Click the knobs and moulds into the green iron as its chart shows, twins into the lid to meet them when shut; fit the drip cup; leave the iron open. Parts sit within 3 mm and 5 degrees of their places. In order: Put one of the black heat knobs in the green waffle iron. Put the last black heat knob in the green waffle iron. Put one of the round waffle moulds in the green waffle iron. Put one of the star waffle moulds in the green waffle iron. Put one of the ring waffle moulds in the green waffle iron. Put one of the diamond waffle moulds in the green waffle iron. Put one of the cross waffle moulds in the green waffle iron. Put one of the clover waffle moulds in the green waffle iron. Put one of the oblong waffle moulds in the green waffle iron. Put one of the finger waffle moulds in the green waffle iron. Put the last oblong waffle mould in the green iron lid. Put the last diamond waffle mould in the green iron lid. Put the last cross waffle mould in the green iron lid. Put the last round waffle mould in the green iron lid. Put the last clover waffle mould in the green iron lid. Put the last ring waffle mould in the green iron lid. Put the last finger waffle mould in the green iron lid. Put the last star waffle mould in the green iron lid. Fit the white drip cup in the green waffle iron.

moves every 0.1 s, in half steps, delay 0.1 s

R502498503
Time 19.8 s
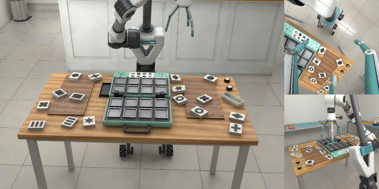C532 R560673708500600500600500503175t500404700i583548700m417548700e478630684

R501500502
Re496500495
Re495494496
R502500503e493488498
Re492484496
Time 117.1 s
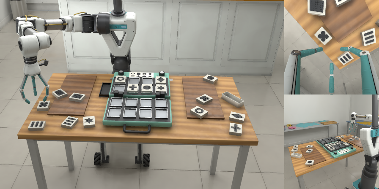C532 R367718590495600499537501407070t500458699i536521699m464521699e341654677

R500500530503456508500t500494500i506503500m494503500
R500502530503456508500t500498500i503501500m498501500
R501502527505456506500t500494500i506503500m494504500
R499500528505456506500t500498500i502501500m498502500
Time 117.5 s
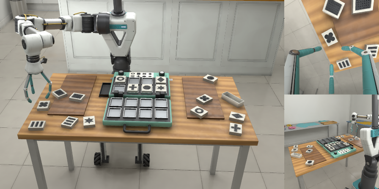C532 R367719595491600499562505421082t500453699i541523699m459523699e338654681

R499502528505456506500t500493500i506504500m494504500
R499502528505456506500
R499504528505456506500
R501504527506456505500e491502512
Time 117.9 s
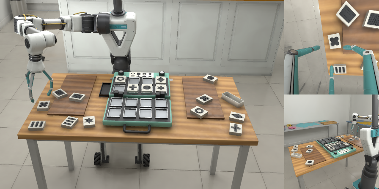C532 R366720600488599499581509442096t500445699i547527699m453527699e336655683

R501508527506456505500
R499508526506456505500
R498510524508456507500
R500512523508456507500
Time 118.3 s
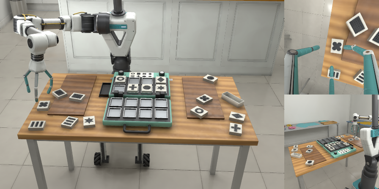C532 R365721604485599499593514467097t500445699i548527699m453527699e334656686

R500516520508456507500
R501518517508458507500
R501518512506462505500
R503516508505470504500
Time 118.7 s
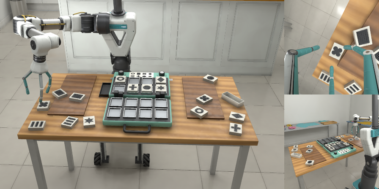C532 R365725607481598499598519494097t500445699i548527699m453527699e333657688

R502514503502482503500e500500500
R502514503e500500500
R504510502
R504506502
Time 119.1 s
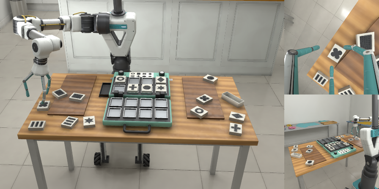C532 R365728608480598498598521505097t500445699i548527699m453527699e332658688

hold
hold
R501498502
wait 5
R501496502
hold
hold
R498516501
